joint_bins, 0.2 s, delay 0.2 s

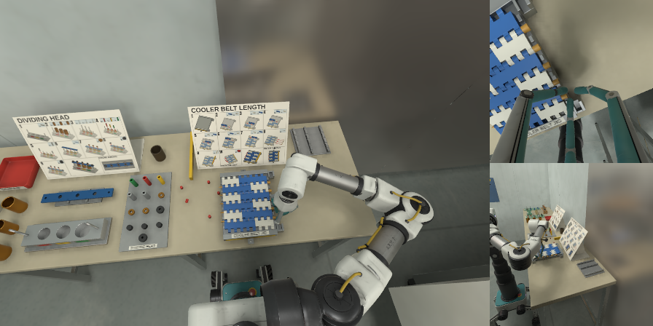R joints 70 59 -70 129 -98 98 34, 348 -183 53, 0 0 -100, -84 -55 0, 17, tips 0 -15 200, 12 7 200, -15 6 200. Torso joints 365. Base. Head -6 60. Camera 67 -16 993, 49 -5 -87, -10 -99 -1

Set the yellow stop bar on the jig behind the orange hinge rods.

135 112 127 106 129 133 72 47 128 128 128 128 128 128 128 128 128 128 128 128 128 128 128
